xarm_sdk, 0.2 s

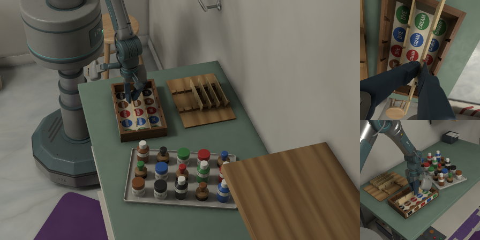R 446 -379 87, -2 3 -100, -88 -48 0, 3. Base. Camera 953 -1713 1432, -16 68 -72, 96 26 4
arm.set_servo_cartesian([446.3, -379.3, 87.4, 179.8, 1.9, -61.6])
arm.set_gripper_position(25)
base.move(0.0, 0.0, 0.0)

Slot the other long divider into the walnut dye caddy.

arm.set_servo_cartesian([445.9, -379.4, 85.8, 179.6, 2.0, -61.9])
arm.set_gripper_position(0)
base.move(0.1, 0.0, 0.0)
